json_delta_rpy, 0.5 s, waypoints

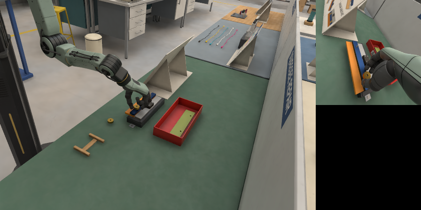R 445 -352 75, 0 0 -100, 100 -9 0, 30, tips 20 32 149, 30 81 150, 8 81 149, -13 48 80. Base. Camera 118 -1179 712, 38 72 -57, 91 -41 10

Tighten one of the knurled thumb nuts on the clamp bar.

{"arm": {"position": {"x": -0.2, "y": -0.6, "z": -0.4}, "rotation": {"roll": 0.6, "pitch": 0.2, "yaw": 46.9}, "thumb": {"thumb_x": 0.1, "thumb_y": 0.1, "thumb_z": 0.0}, "index": {"index_x": 0.5, "index_y": -0.2, "index_z": 0.0}, "middle": {"middle_x": 0.0, "middle_y": 0.1, "middle_z": 0.0}, "ring": {"ring_x": 0.0, "ring_y": 0.1, "ring_z": -0.6}}, "base": {"forward": 0.1, "left": 0.1, "turn_left": 0.0}}
